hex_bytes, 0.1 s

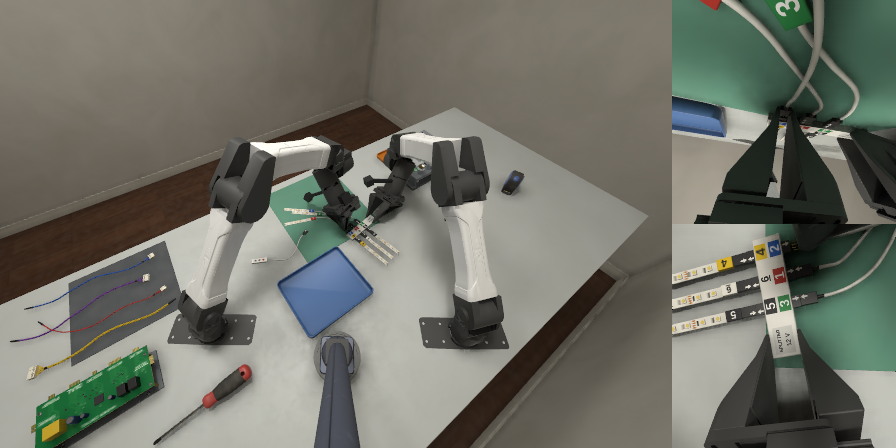R 110 618 478, -38 82 -42, -68 6 73, 25. L 22 621 446, 44 78 -44, 72 0 70, 9. Camera 634, 0 81 59, 100 0 0

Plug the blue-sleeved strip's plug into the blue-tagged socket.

7FD7FD7FD800800800CD27F48038097F1800806FFF
